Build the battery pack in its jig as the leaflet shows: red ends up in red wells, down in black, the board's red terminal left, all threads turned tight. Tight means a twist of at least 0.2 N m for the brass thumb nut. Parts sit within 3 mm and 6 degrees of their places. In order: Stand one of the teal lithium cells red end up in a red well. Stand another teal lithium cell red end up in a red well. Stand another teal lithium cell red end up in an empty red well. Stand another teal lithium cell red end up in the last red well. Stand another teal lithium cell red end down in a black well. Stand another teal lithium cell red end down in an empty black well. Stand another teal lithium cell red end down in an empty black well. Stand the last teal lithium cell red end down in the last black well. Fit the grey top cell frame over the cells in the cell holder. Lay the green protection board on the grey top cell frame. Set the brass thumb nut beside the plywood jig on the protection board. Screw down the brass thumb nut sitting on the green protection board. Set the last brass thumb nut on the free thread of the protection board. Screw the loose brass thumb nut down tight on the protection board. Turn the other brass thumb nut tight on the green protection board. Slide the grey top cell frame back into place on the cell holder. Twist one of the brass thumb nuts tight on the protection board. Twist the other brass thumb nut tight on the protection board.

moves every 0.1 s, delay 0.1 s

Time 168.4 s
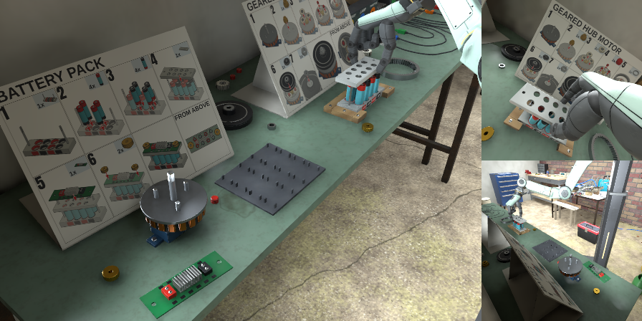C536 R579627533493599491423500564034t519520649i519591650m508554576r487552567e617585438

R500505500
R500505500
R500505500
R500505500
R500505500
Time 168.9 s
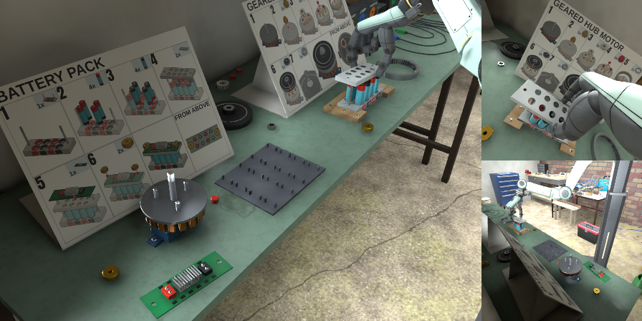C536 R579630533492599491423500564034t519520649i519591650m508554576r487552567e617585438

R500505500
R500500500
hold
hold
hold
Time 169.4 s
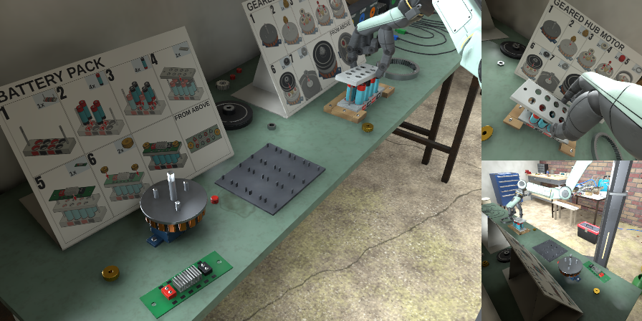C536 R579630533492599491423500564034t519520649i519591650m508554576r487552567e617585438

R500500499
hold
hold
R500500500
R500499499500499500500
R500498499
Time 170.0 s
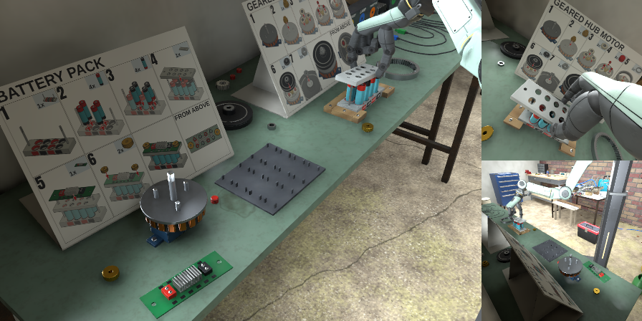C536 R579630533492599491423500564034t519520649i519591650m508554576r487552567e617585438

R500498500500499500500
Rt500521497i503481497
hold
hold
hold
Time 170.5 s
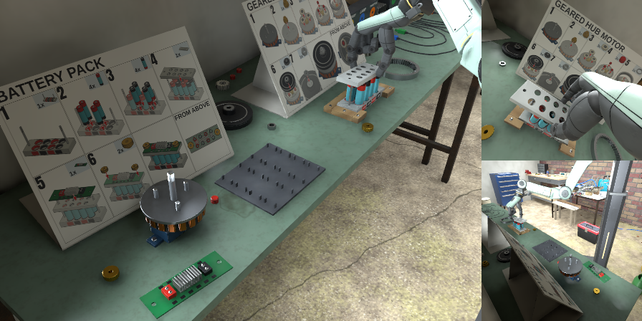C536 R579630533493599491422500563034t517520649i519591650m508554576r487552567e617585438

hold
hold
R500500500500501500500t503520496
R500500501500502500500
R499499501
R499499500500501500500
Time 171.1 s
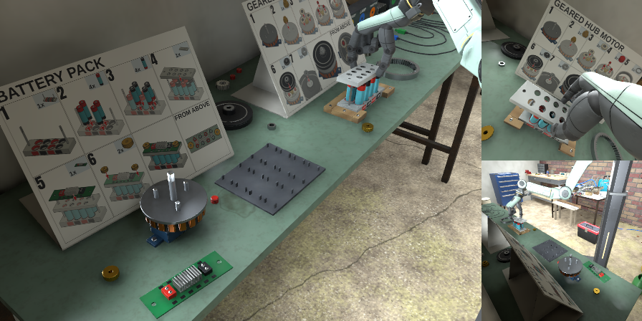C536 R579630533492599491423500564033t518520649i520591650m508554576r487552567e617585438

R499500500500502500500
hold
hold
hold
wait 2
R500496500
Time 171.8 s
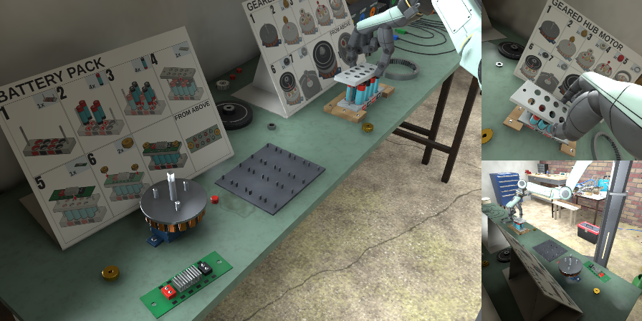C536 R579630533492599491425500566033t518520648i520591650m508554576r487552567e617586437

R500493500
R500492500
R501493500
R500495500
Rt503520497
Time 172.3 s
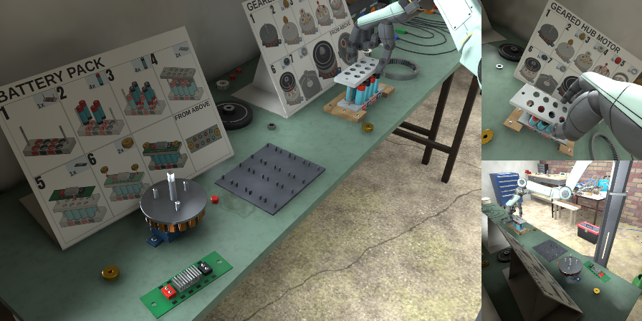C536 R579627533492599491425500566033t518520648i520591650m508554576r487552567e617585438

hold
hold
hold
hold
hold
R506500506500499500500
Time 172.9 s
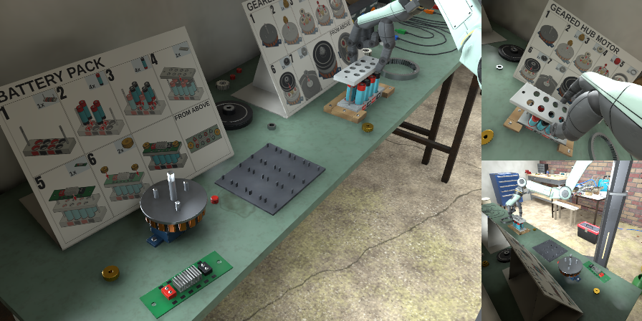C536 R579626533492599491425500566033t519520649i520591650m508554576r487552567e617585438

R511499511
R511499512
R510500509501499499500
R506499505
R501499501500500500500
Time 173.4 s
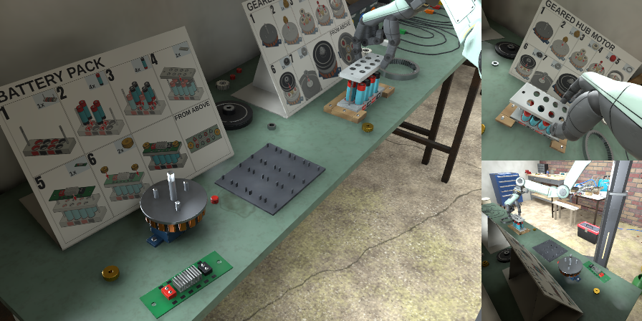C536 R584626538493599491424500565033t519520649i520591650m508554576r487552567e618583442

hold
hold
hold
hold
hold
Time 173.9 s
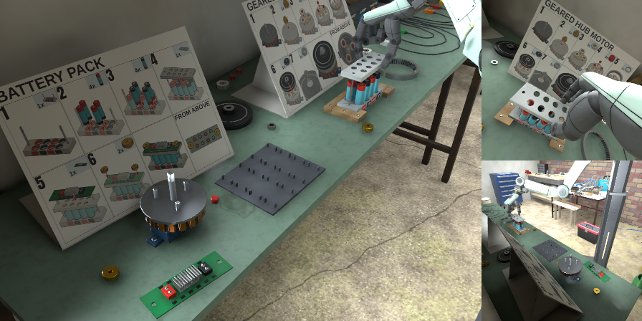C536 R584626538493599491424500565033t519520649i520591650m508554576r487552567e618583443

R500501500
R500504500
R500505500
R500505500
R500505500
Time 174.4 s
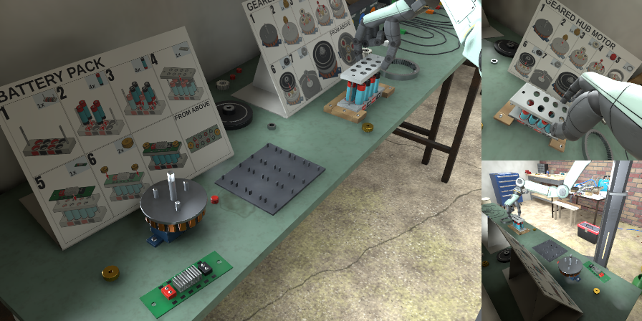C536 R584628538493599491424500565033t519520649i520591650m508554576r487552567e618583443

R500505500
R500505500
R500505500
R500505500
R500505499
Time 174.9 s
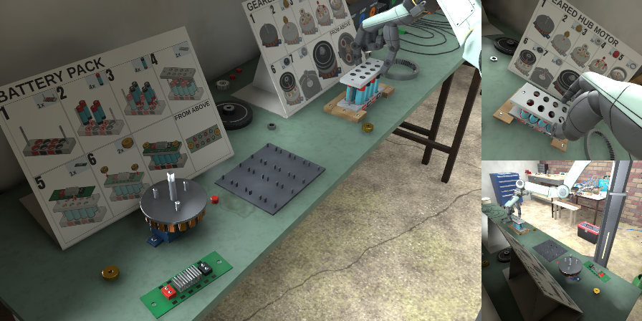C536 R584631538493599491424500565033t519520649i520591650m508554576r487552567e618583442

R500505499
R500505500
R500505500
R500505500
R500504500
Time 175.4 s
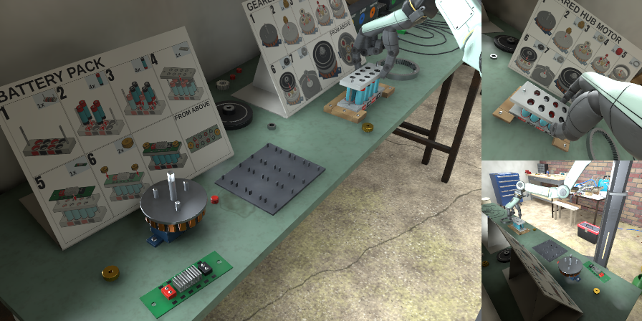C536 R584634538493599491424500565033t519520649i520591650m508554576r487552567e618583442

hold
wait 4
Rt501510499i501490499
Rt500499500i500499500
Ri500501500
hold
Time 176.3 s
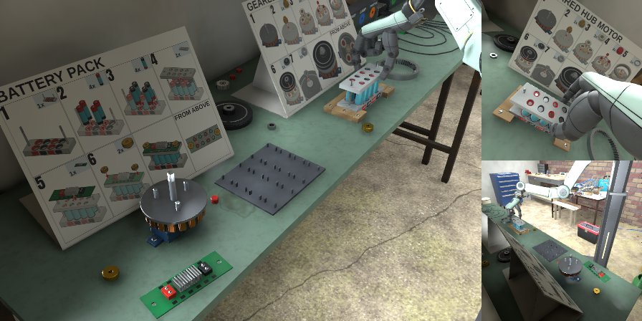C536 R584634538493599491424500565036t519518649i519592650m508554576r487552567e618583442

Rt500500499i500501500
Rt500499500i500501500
Rt500495500i500505500m500500501r500500501
Rt500494501i500507500m500499506r500498505
Rt500496500i500505500m500498509r500499506
Rt500499500m500498509r500499506
Rm500500507r500499506
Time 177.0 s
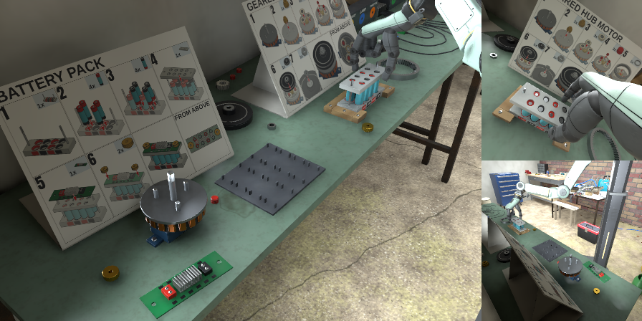C536 R584634538493599491424500565045t519512649i519600650m508552583r487551572e618583442

Ri500499500r500498505
Rm500501503r500498504
Rr500499503
R500496500
R500489500
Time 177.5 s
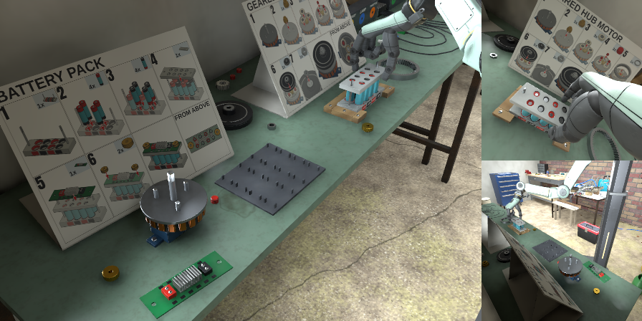C536 R584634538493599491424500565044t519513649i519599650m508553590r487548579e618583442

R500483500
R500480500
R500481500
R500485500
R500491500
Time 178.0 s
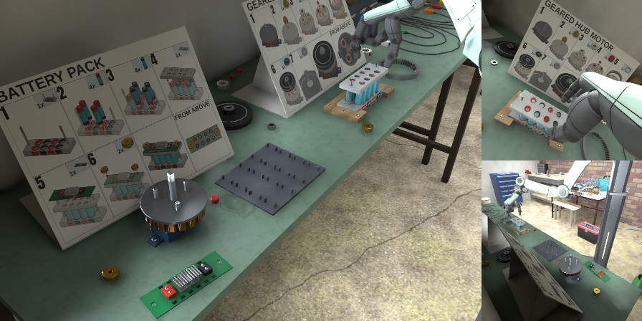C536 R584625538493599492424500565044t519513649i519599650m508553590r487548580e618583443

R500496500
hold
hold
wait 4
R494500491t500504500i500497500
R486500481t500507500i500493500
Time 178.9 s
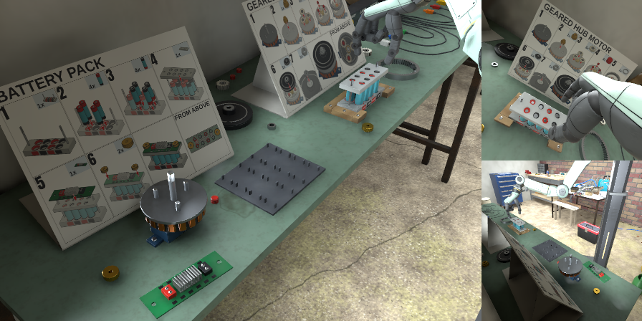C536 R584623538493599491424500565044t519513649i519599650m508553590r487548580e618582443

R479501470t500510500i500491500
R475501463500501501500t500511500i500490500
R472501458t500510500i500489500
R470501456499501501500t500508500i500494500
R470501456t500503500i500496500
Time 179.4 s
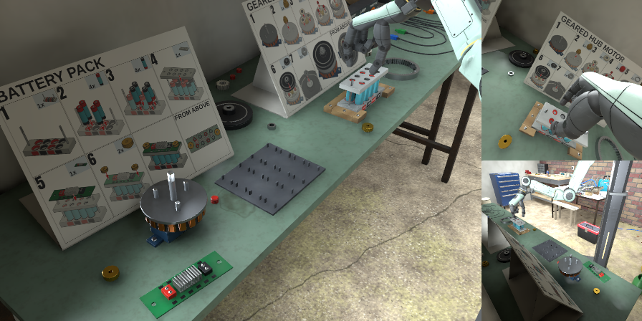C536 R574623524492599492424499565027t519524649i519588650m508553590r487548580e615590428

R469501456499501501500t500499500i500497500
R469501456t501504499i501492499m500500499r500500499
R470501456498501501500t500502500i500499500m499500500r499500500
R470501456498501501500r499500500
R470502456499501501500m500500501r500500501
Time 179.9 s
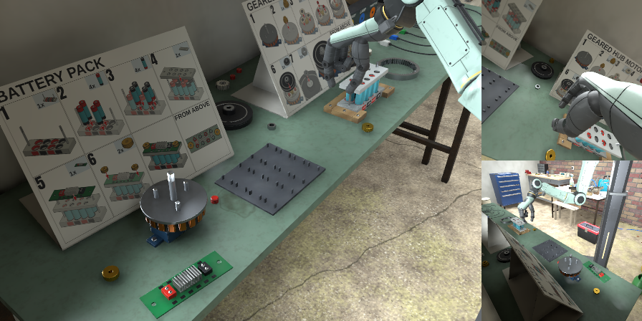C536 R555624496491599491426500567015t520531648i520578650m508553589r486548579e614595408

R470501456499501501500r501500500
R470501457499501501500
R470501457499501501500
R469501456499501501500
R470501456499501501500
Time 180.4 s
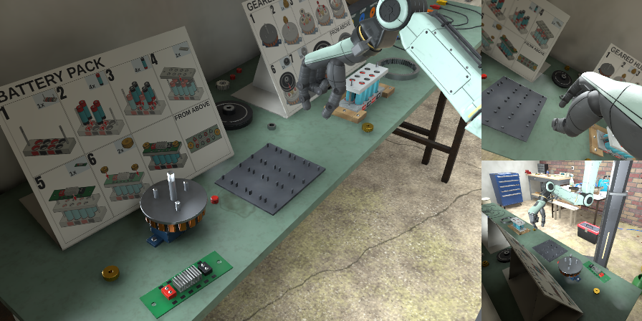C536 R538624471490599490428500569017t519531649i520581650m508553590r487548580e618597395

R470501456499501501500
R470501456498501501500
R469500456498501502500
R469501456499501502500
R470501456499501501500
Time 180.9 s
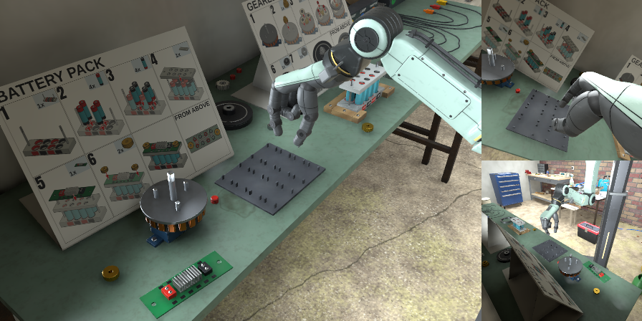C536 R522625446489599489429500571017t519531649i520581650m508553590r487548580e621597390

R470501456499501501500
R469501456499501501500
R469501456498501501500
R470501457498501501500
R470501457499501501500
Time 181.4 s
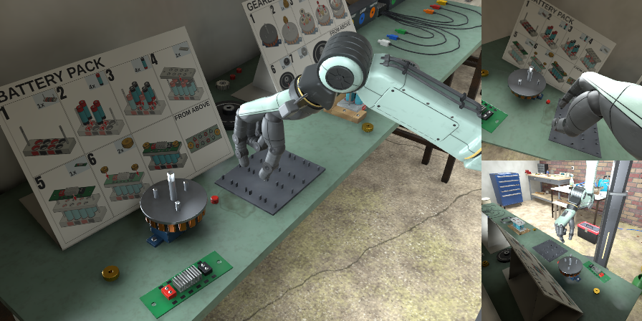C536 R505625421487598488431500573017t519531649i520581650m508553590r487548580e616597392

R470500456499501501500
R470500456
R470501456499501501500
R470503456
R471506459
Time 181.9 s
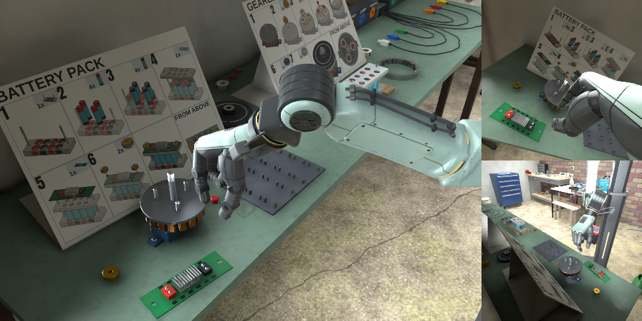C536 R488626397486598488433500574017t519531649i520581650m508553590r487548580e602595389

R478517469499501500500
R487526480498501501500
R495525491
R500520499
R501511501
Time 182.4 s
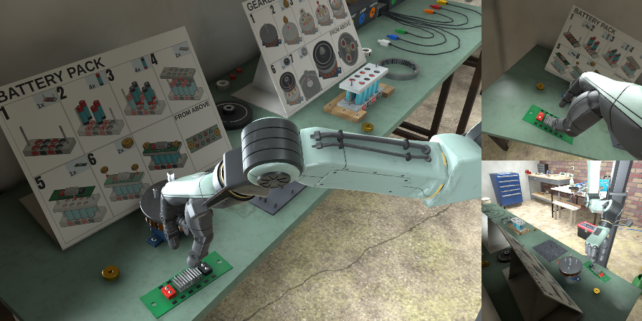C536 R478636381485598486434500575017t519531649i520581650m508553590r487548580e593593385

R500503501
hold
hold
hold
hold
hold
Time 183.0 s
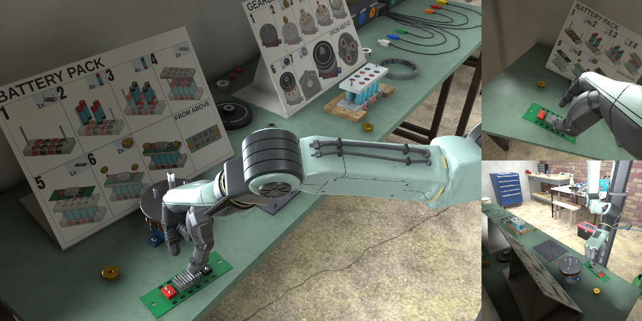C536 R478639382484598486434500575017t519531649i520581650m508553590r487548580e594593385

R501509499
R501517499
R501519499
R501517500
R501515500
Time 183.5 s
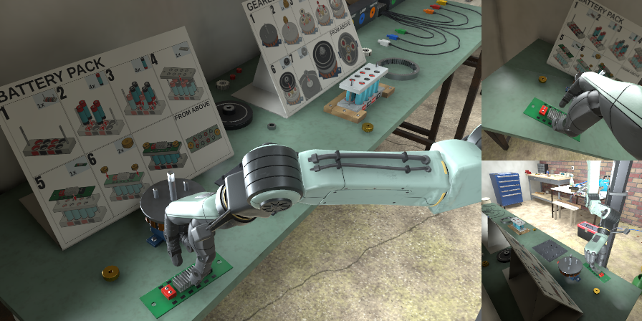C536 R478646381485598486434500575017t519531649i520581650m508553590r487548580e595594385

R500512500
R500506500
R500501500
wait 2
Rt500504500i500495500
Rt500506500i501494500
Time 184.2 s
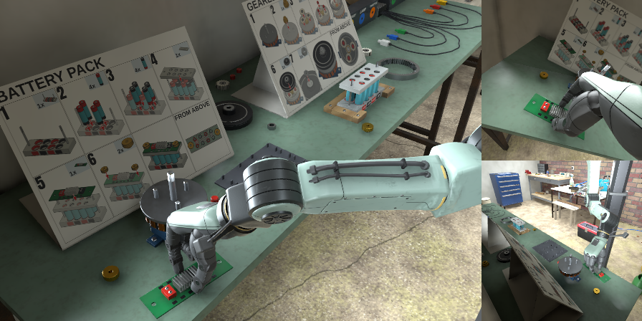C536 R478650381484598486434500575017t519531649i520581650m508553590r487548580e595594385

Ri501493500
Rt500499500
Rt501507498i501492498m500500498r500500499
Rt501507498i501493497m500500496r500501497
Rt501511498i501491498r500500496
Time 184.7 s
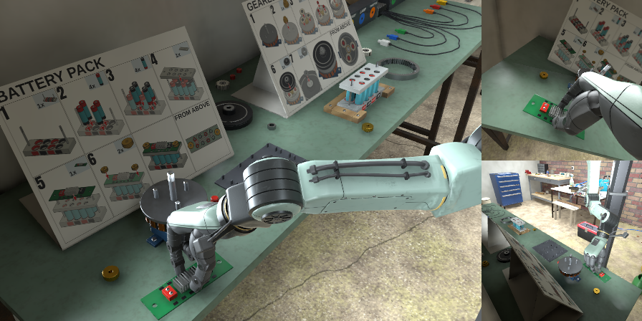C536 R478650381485598486434500575010t519534649i521574651m508553590r487548579e595594385

Ri501491498m500500496
Rt501511497i502489497m500500496r500500497
Rt501512497i502488496m500500496r500501497
Rt501513497i502487496m500500496r500501497
R500494500t501509498i501491498m500500496r500500497
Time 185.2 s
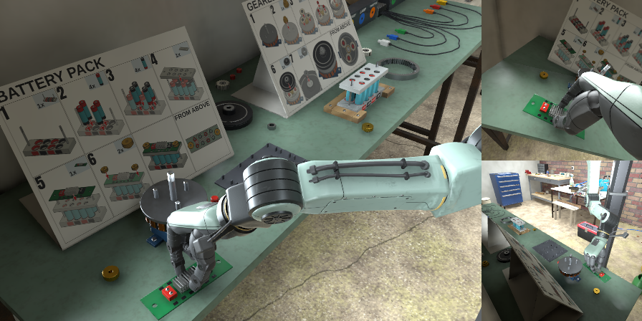C536 R478650381485598486434500575008t519536649i521574650m508553583r487549574e595594385

R500484500m500500496r500501497
R503475505m500500497r500501497
R508468512500499500500t501510498i502490497m500501497r500501497
R516470523t501512497i502488496r499501498
R524481534t501514496i502486495r499501498
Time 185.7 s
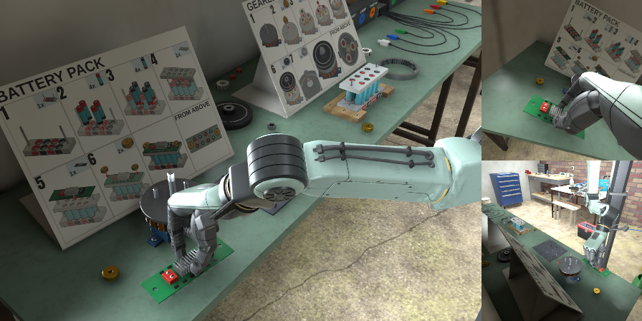C536 R480639384484598486434500575009t519536649i521574651m508553577r487550569e596594386

R528489541500499500500t502516495i502485495
R529492543t502518494i502483494
R528494542501499499500t502520494i503481494
R527495540501498499500
R527494540
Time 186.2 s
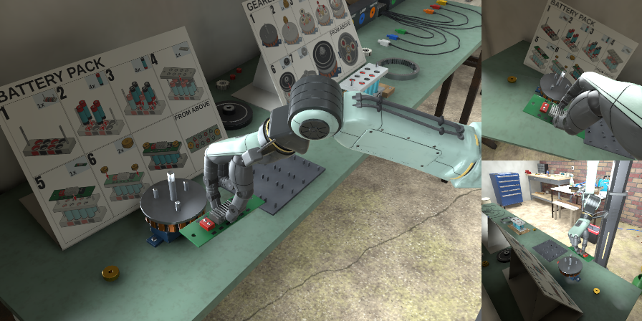C536 R494632406485598486432500574008t519537648i521574650m508554576r486551567e610597391

R527494540500499500500t503519494i503481493
R527494540
R528494541501499500500
R529494542
R529493543500499500500
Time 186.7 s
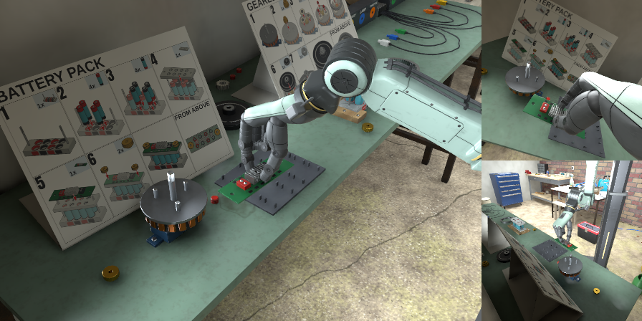C536 R509629428485598485430500572008t519537648i521574650m508554576r486551567e620597391

R529494543500499499500
R529494543501499499500
R529493543501499500500
R528493543501499500500
R528494542500499499500
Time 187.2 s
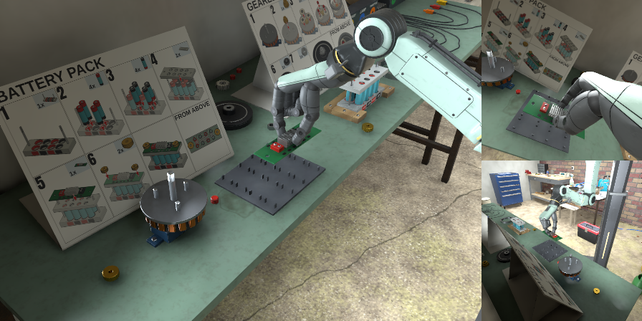C536 R526625453485598485428500570008t519537648i521574650m508554576r486551567e621597390

R529494542500499499500
R529493543501498499500
R529493543
R529494543500499499500
R529493543
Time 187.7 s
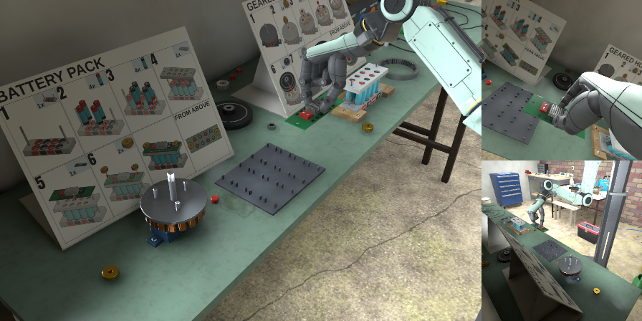C536 R542622477486598485426500568008t519537648i521574650m508554576r486551567e616597399

R529493543500499500500
R528493542
R529493542501499499500
R529493543501498499500
R529493543
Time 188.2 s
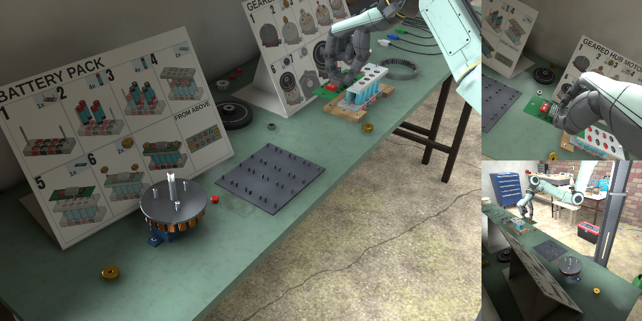C536 R558618501486598484425500566008t519537648i521574650m508554576r486551567e614594416

R529493543
R529495542500499500500
R528496542
R524504536501499499500
R518516526
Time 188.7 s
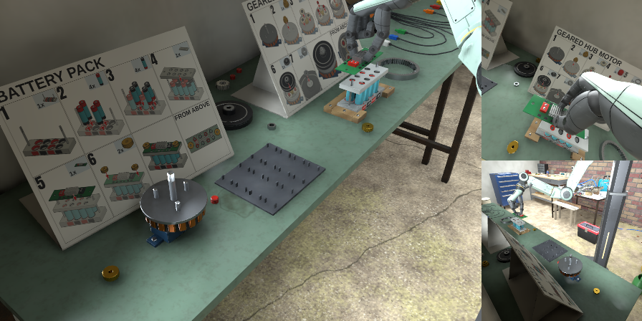C536 R574615525486598483423500564008t519537648i521574650m508554576r486551567e616586437

R510523515
R504521506
R501515500
hold
Rt503516496i503484495m500500499
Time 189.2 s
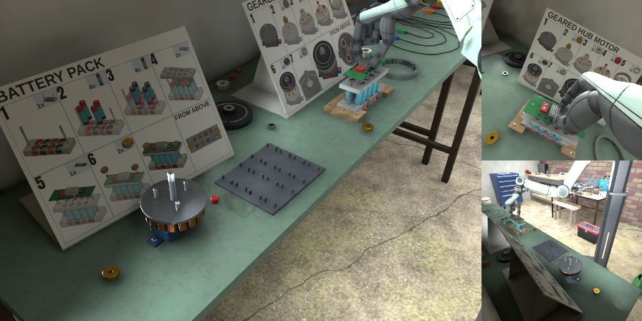C536 R579625533487598483423501563008t519537648i521574650m508554576r486551567e618583442

Rt502510497i501490497r500501500
Rt502509498i501492498
hold
hold
Rt501509498
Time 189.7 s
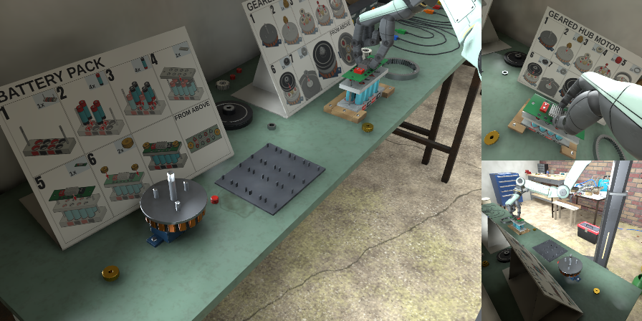C536 R579625533487598484423500564009t520536649i521574650m508554575r486552567e618583442

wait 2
R500501500
R500503500500501500500
R501504500
R501505500
R500505500
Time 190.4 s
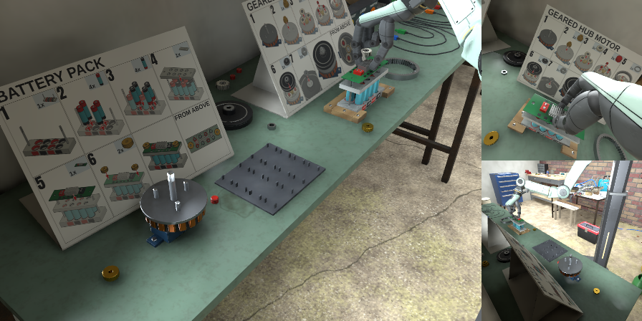C536 R579626533487598484423500564009t520536649i521574650m508554575r486552567e618584441

R500505500
R500504500
R500504500
R500505500
R500505500
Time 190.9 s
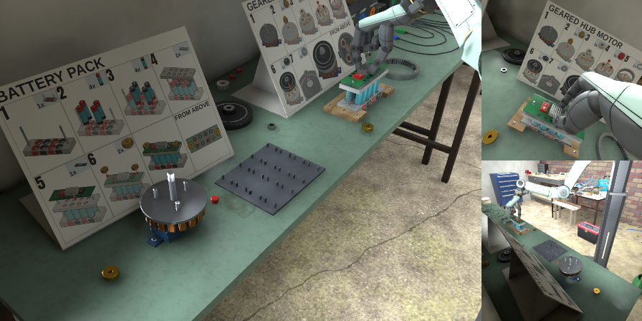C536 R579629533487598484423500564009t520536649i521574650m508554575r486552567e618584441

R500504500t501510497i502490497
Rt501512497i502488497
Rt501514496i502487496
Rt501516496i502485495
Rt501518495i502483494
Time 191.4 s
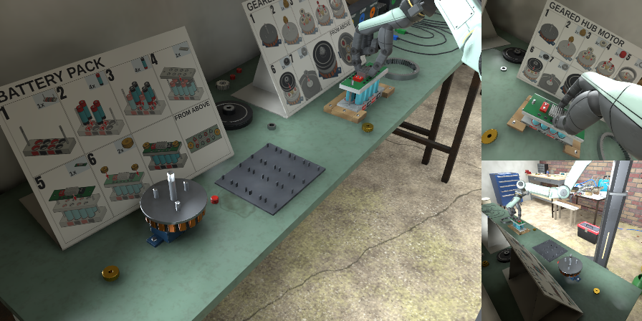C536 R579631533487598484423500564009t520536648i521574650m508554575r486552567e618584441

Rt502520494i503481493
Ri503482494
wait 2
Rt501510497i502491497
Rt500499500i500499500
Ri500501500
hold
Rt500499500i500501500
hold
Rt500495500i499505500m500500501r500500501
Rt500492500i498509499m500500502r500498505
Rt500492500i498510499m500498509r500499506
Rt500496500m500499506r500499506
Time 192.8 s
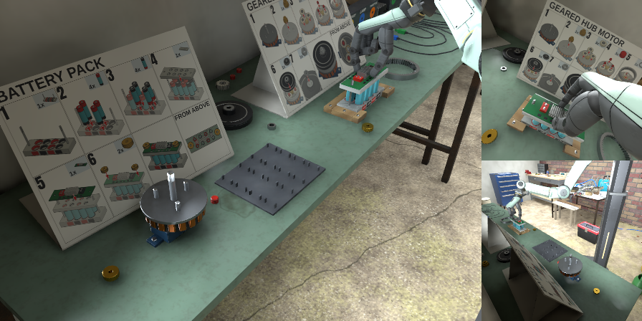C536 R579631533487598484423500564018t519530649i520580650m508554576r486552569e618584441

Rt500501500i500501500m500500507r500499506
Rt500503500i500498500m499500507r501498505
Rr501498504
Rm500500503
Rm500500501
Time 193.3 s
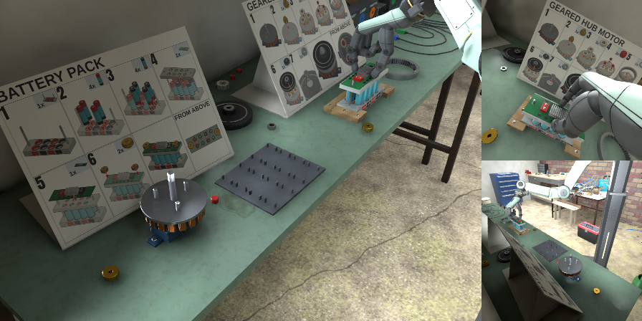C536 R579631533487598484423500564021t519529649i520585650m508552588r487549578e618584441

Rr500500501
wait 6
R500494500
R500485500
R500476497501497500500
R499470493502491500500
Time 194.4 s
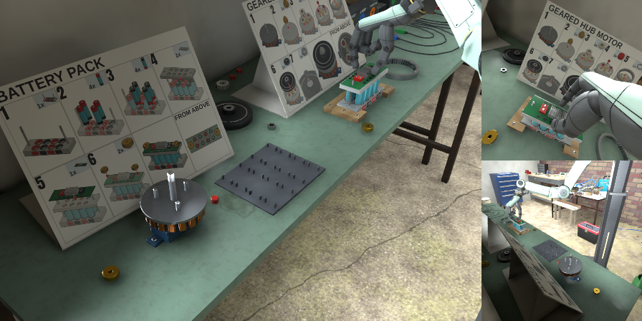C536 R579628533487598484423500564020t519529649i520584649m508552589r487548580e618584441

R498475485503486500500
R497487475503484499500
R496499468503483499500
R496506467503483499500
R496511468503483499500
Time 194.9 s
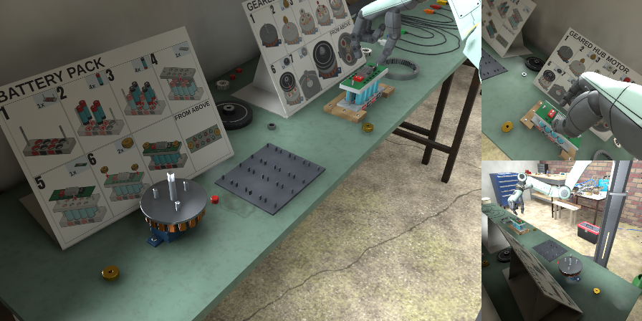C536 R578618523492599488410498543020t519529649i520584649m508552589r487548580e618585438

R496511469503482499500
R497511469503482499500
R497512469503483499500
R497516471503483499500
R497520475503484499500
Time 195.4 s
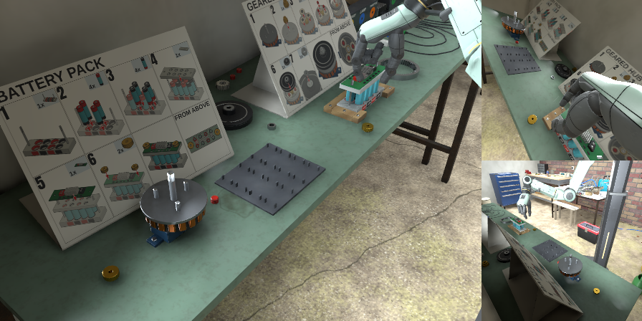C536 R577624505497600494401498511020t519529649i520584649m508552589r487548580e617590428

R498523482503485499500
R499524489502487499500
R499522495501491499500
R500518498501493499500
R500511500501495500500
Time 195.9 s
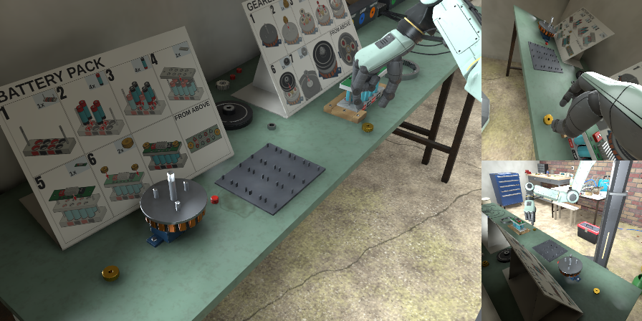C536 R576636497500600499401500485020t519529649i520584649m508552589r487548580e617592423

R500504500501498500500
hold
hold
hold
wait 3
R500509500
